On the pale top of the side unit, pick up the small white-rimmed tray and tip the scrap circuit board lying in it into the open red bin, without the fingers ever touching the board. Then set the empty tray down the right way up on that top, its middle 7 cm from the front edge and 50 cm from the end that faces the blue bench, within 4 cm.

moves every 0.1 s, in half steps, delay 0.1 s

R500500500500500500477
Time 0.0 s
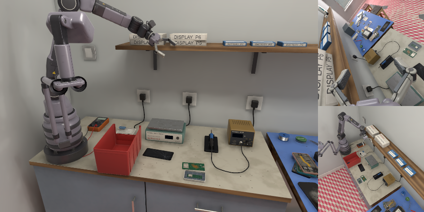C522 R512529500580554473447541425092

R502512493499498501500
R507532482497498506500
R513554471497496508500
R516574459495492513500
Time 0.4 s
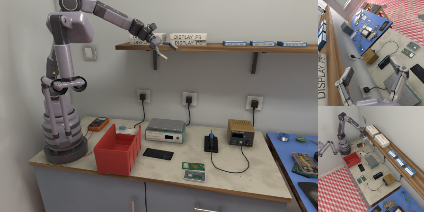C522 R514536497579556474447538424071

R518588449495490515500
R519592448495490515500
R518594447495490515500
R517592445495490515500
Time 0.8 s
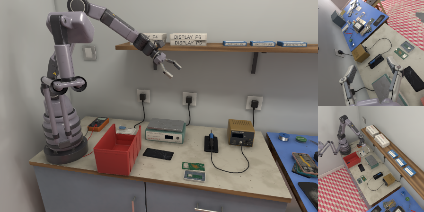C522 R518556485573564477450528418069

R515592447495490518500
R515592447495488518500
R514592445495488515500
R513594444495488515500
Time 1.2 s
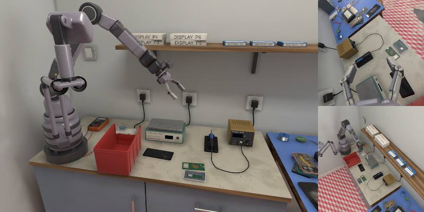C522 R522577473566573481454519413069

R511592445497488517500
R511592445498488516500
R510592444497488514500
R508592445495488513500
